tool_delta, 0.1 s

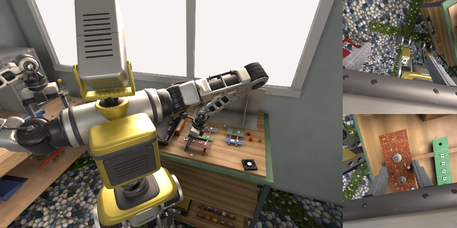R 66 703 776, -32 94 12, 35 0 94, 49. L -510 398 633, 0 100 0, 91 0 41, 110. Base. Camera 768, -3 56 83, 100 5 0

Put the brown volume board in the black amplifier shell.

R540515495500500500490 L501500500500500500500 B500500500
